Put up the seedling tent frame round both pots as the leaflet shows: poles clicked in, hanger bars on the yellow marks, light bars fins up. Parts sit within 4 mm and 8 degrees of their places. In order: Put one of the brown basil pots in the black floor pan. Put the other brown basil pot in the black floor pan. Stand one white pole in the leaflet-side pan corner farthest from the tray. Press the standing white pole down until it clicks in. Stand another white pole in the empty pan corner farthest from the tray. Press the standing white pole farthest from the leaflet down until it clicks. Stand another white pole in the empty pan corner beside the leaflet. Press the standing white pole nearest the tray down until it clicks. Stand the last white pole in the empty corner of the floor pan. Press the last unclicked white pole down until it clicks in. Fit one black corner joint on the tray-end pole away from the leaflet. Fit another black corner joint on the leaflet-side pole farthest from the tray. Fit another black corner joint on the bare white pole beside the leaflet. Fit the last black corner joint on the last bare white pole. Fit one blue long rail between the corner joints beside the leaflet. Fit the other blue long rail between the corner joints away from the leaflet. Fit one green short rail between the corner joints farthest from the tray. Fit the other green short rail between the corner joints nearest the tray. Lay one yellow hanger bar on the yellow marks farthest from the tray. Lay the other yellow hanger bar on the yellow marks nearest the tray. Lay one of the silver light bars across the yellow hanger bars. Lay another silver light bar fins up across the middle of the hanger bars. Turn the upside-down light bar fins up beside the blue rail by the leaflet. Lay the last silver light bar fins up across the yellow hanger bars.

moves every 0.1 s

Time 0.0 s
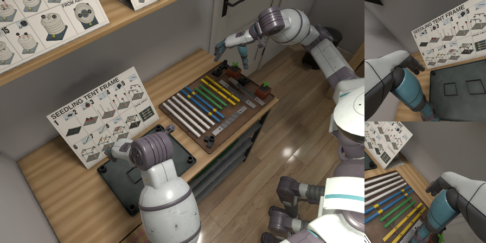C556 R555686462500600500410500543119t521486652i530630654m506630655e666687501 L456685333499600500590501457119t522514652i530370654m506370654e517696235

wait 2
Li501500500m501500500
Li503500500m502500500
Lm503500500
Li503499500
hold
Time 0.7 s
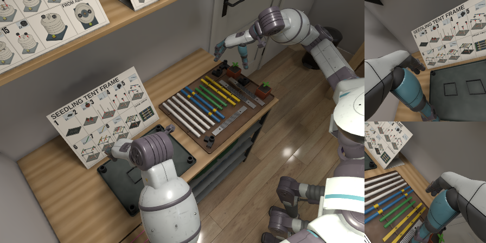C556 R555686462500600500410500543119t521486652i530630654m506630655e666687501 L456685333499600500590501457119t522514652i533371654m508370654e517696235

Li501500500
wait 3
Ri501500500m501500500
Ri503500500m502500500
Rm503500500
Ri503501500
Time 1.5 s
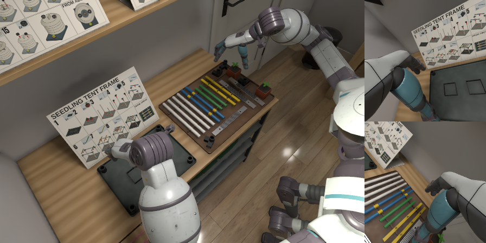C556 R555686462500600500410500543119t521486652i533629654m508630655e666687501 L456685333499600500590501457119t522514652i534370654m509370654e517696235

hold
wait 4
R500501500 L500501500
Re502498500 Le501498499
Re504495499 Le502496498
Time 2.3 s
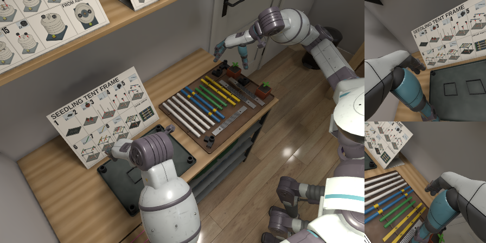C556 R555686462500600500410500543119t521486652i534630654m509630655e666687501 L456685333500600500590500457119t522514652i534370654m509370654e518696235

Re505494499 Le503495497
Re505494499 Le504495497
Re506493499 Le504494497
Re506491499 Le504493496
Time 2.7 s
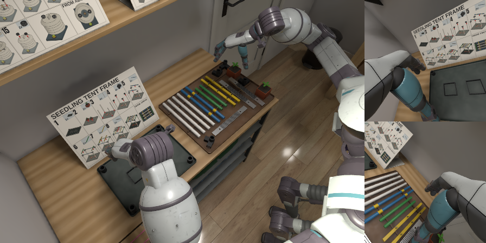C556 R555686462500600501410500543119t521486652i534630654m509630655e669684500 L456685333499600500590501457119t522514652i534370654m509370654e519694234

Re507490499 L500502500e505492495
Re508489499 Le505491495
R500501500e509488498 Le506490495
Re509487498 Le506490495
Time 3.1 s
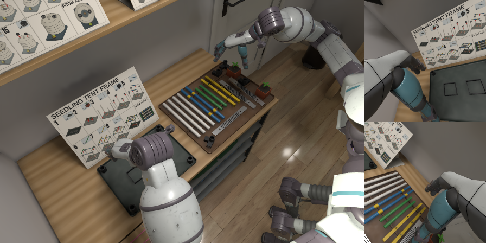C556 R555686462500600501410500543119t521486652i534630654m509630655e671679500 L456685333500600500590500457119t522514652i534370654m509370654e521690232

Re509486498 L500500500e506488494
Re508486498 Le506489494
Re508486498 Le506489495
Re508485498 L500501500e506488495
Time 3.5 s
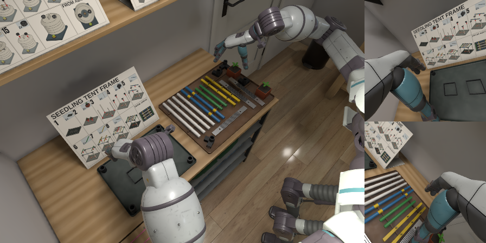C556 R555686462500600501410500543119t521486652i534630654m509630655e675673499 L456685333499600500590501457119t522514652i534370654m509370654e524685230

Re508485498 Le506488495
Re508485498 Le506488495
Re508485498 L500501500e506488495
Re507485498 Le506487495
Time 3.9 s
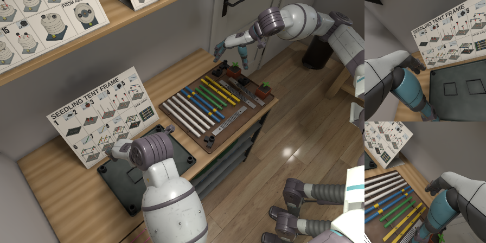C556 R555686462500600501410500543119t521486652i534630654m509630655e678667498 L456686333499600500590500457119t522514652i534370654m509370654e526680228

R501501500e507486498 Le506487496
Re507485498 L500500499e506487496
Re506485498 Le506487496
Re506485498 Le506487496
